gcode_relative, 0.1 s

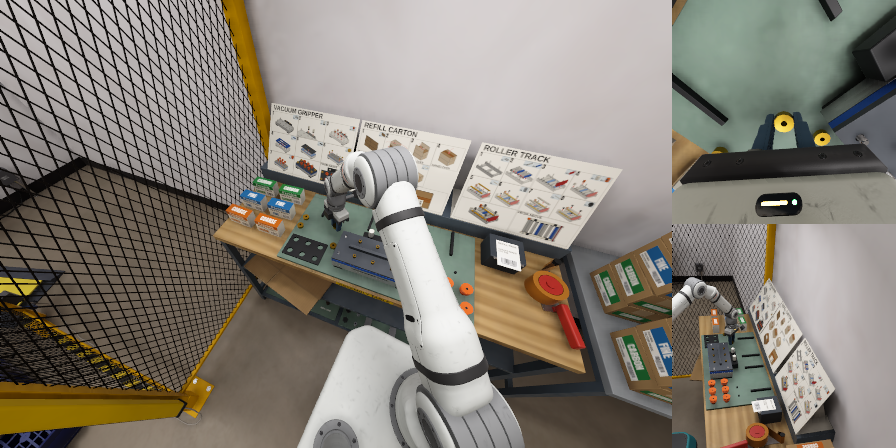R 503 445 833, 0 0 -100, -51 -86 0, 26. Base. Camera -9 185 1573, 55 28 -79, 46 -89 0

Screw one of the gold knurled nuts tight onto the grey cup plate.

G91 G1 X-1.6 Y-1.8 Z12.3 A0.2 B-0.4 C4.1 S0.6
